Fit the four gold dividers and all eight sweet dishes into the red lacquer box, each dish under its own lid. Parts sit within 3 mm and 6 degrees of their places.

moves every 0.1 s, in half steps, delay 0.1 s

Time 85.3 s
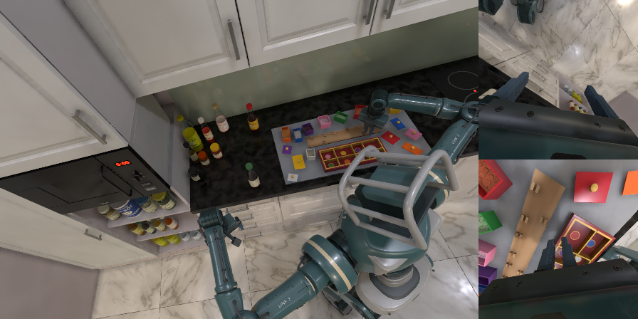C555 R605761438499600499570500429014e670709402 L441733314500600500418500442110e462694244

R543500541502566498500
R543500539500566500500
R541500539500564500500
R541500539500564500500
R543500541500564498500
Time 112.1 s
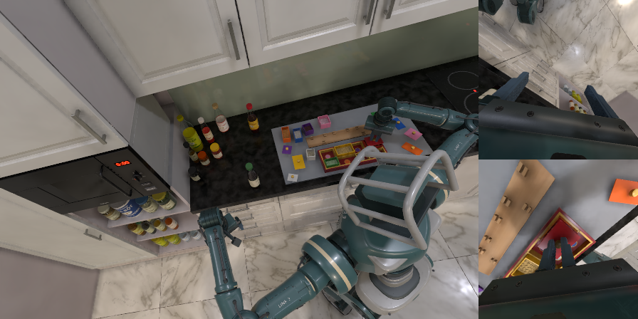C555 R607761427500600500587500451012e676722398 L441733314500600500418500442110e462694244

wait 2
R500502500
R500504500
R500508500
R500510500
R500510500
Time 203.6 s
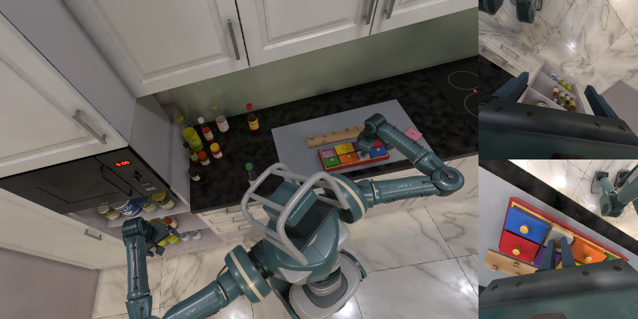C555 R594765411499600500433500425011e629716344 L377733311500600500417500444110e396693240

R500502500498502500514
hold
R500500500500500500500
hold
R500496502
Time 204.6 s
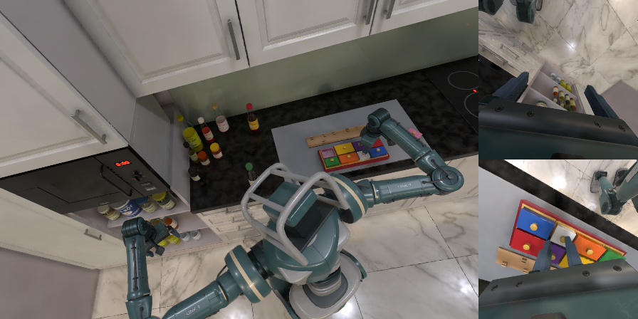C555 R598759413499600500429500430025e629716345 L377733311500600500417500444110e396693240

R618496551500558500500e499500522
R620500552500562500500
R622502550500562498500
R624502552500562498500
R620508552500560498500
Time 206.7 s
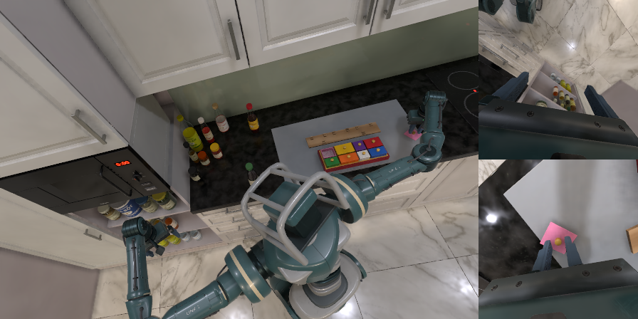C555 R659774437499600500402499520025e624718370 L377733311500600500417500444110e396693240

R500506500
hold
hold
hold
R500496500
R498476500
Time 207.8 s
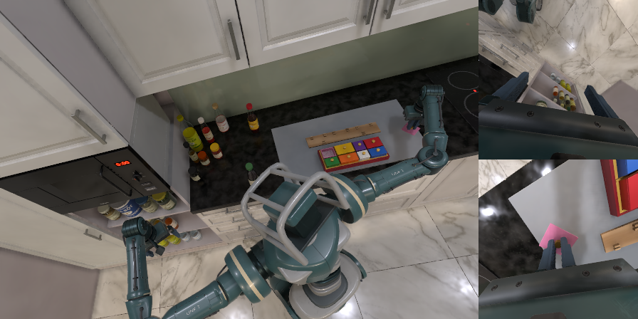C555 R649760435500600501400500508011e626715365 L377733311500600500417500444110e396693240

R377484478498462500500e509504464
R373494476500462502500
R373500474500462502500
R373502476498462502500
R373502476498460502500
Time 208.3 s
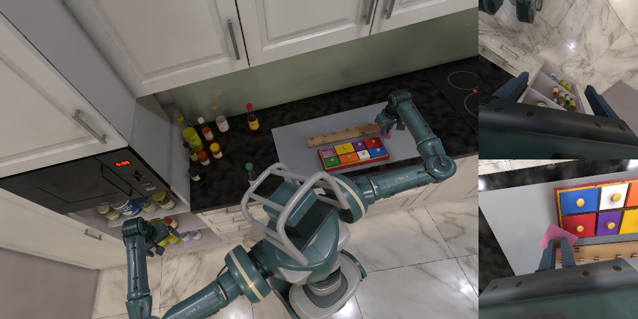C555 R616756430501600501404501474011e628715356 L377733311500600500417500444110e396693240

R369502476498460502500
R371502476498462502500e493514536
R373502476498462502500
R373502478500460502500
R373504476500462502500
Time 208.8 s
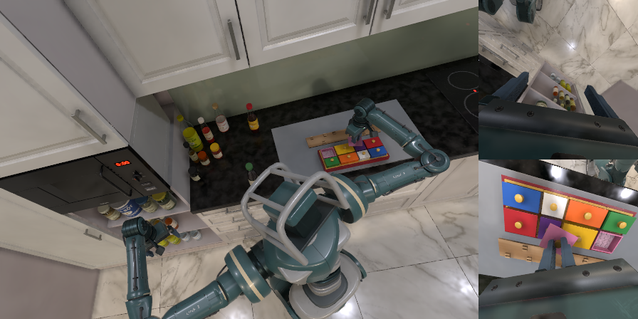C555 R582757424500600500419500441011e626717363 L377733311500600500417500444110e396693240

R381508478498470502500
R395512481498478502500
R426520486500486502500
R462524493
R486518496
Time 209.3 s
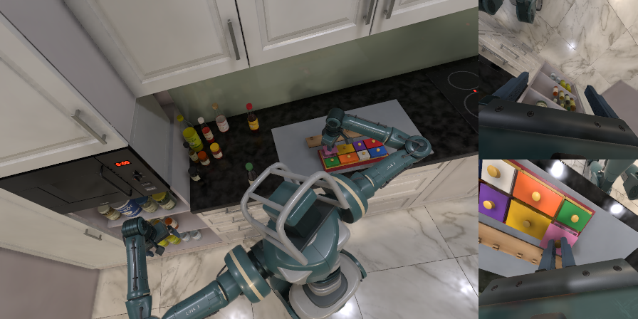C555 R556760420500600500434500425011e620719380 L377733311500600500417500444110e396693240

hold
R500502500
hold
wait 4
R500504502
R500508502
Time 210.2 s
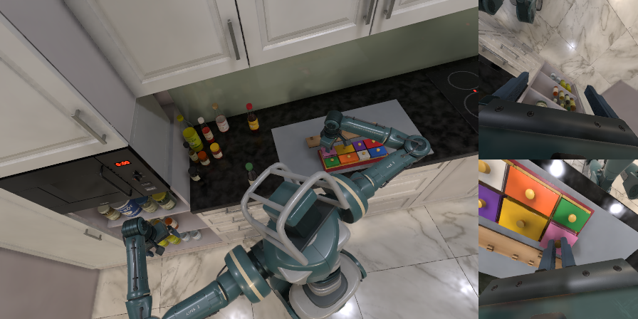C555 R555762419499600500433500425011e619719381 L377733311500600500417500444110e396693240

R500510500
R500510500
R500510500
R500510500
R500510500
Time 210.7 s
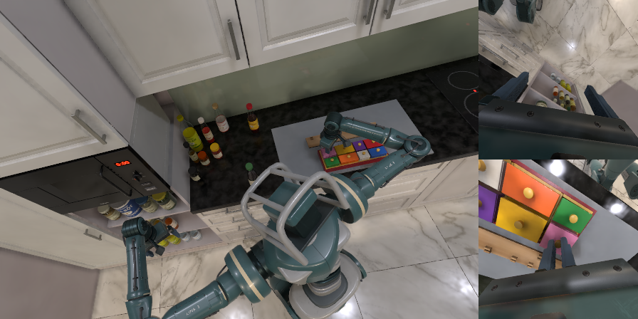C555 R556764420499600500433500425011e619719381 L377733311500600500417500444110e396693240

R500506500
hold
hold
R500500500500500500514
hold
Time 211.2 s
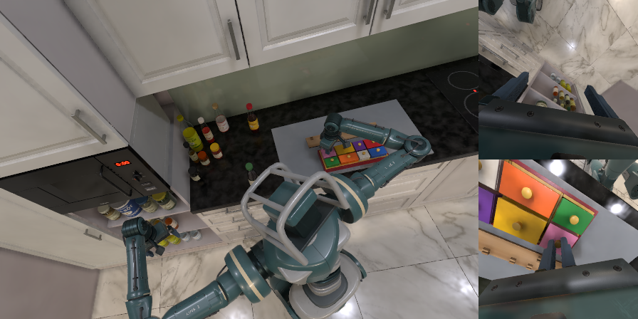C555 R556765420499600500433500425011e619719380 L377733311500600500417500444110e396693240

hold
hold
hold
R500494500
R500486500
R500474500
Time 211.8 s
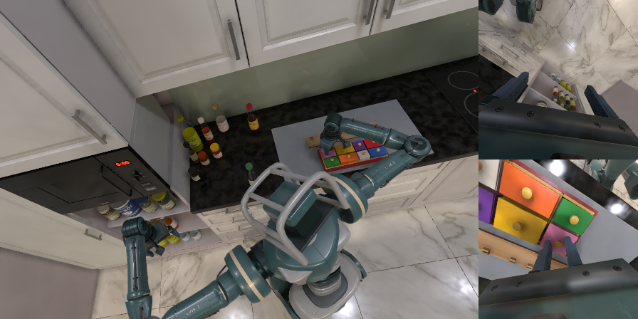C555 R556765420499600500433500425025e619719380 L377733311500600500417500444110e396693240

R500464498500500500534
R498446494
R494430484
R489420466
R485424452
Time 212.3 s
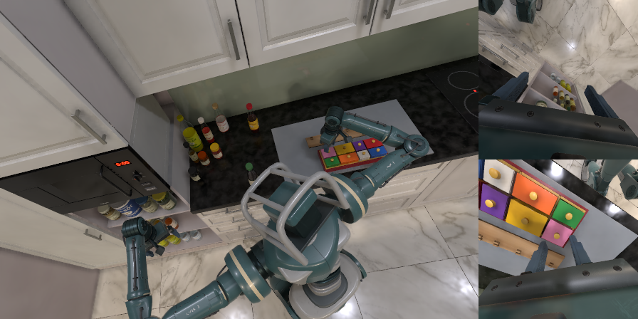C555 R555753418499600500433500425048e618719383 L377733311500600500417500444110e396693240

R487450460
R493476476
R496488486
R496488488
R496490488
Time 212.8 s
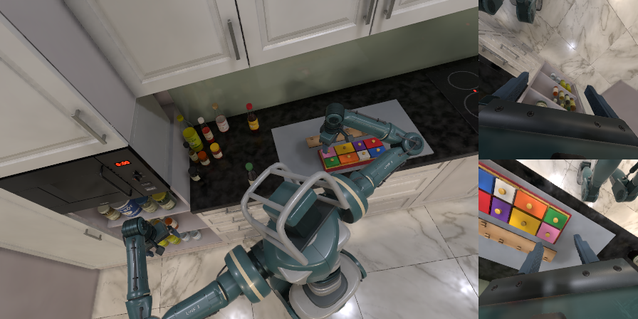C555 R552741410499600500434500425059e616719386 L377733311500600500417500444110e396693240

R496494494e496498504
R498498498e498498504
Re498500502
Re498498500
hold
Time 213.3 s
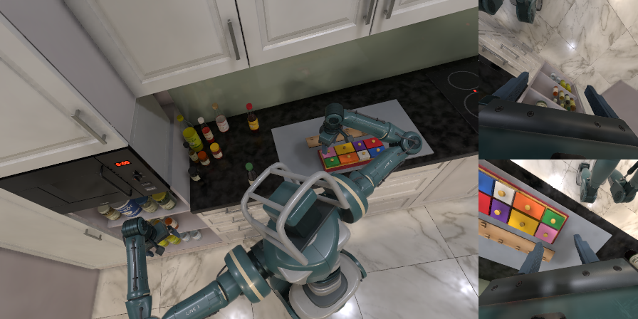C555 R551739408499600500434499425059e615719388 L377733311500600500417500444110e396693240

hold
hold
hold
hold
hold
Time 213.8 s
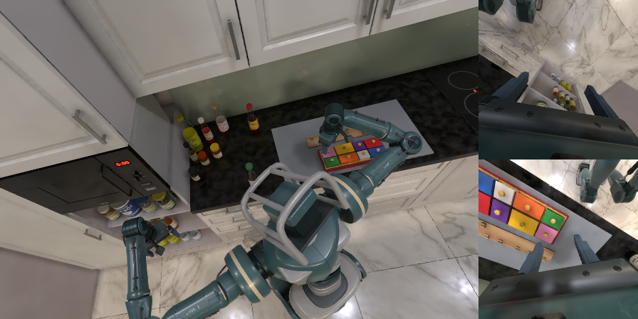C555 R551739408499600500434499425059e615719388 L377733311500600500417500444110e396693240

hold
hold
hold
hold
hold
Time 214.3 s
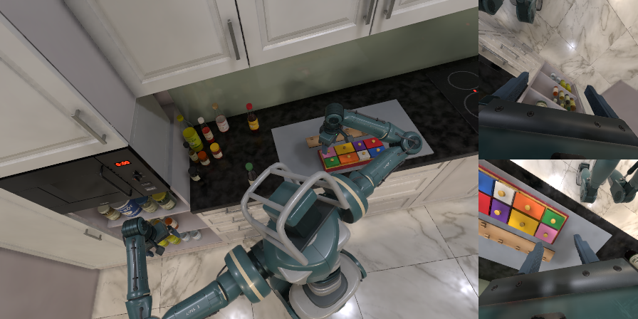C555 R551739408499600500434499425059e615719387 L377733311500600500417500444110e396693240

done
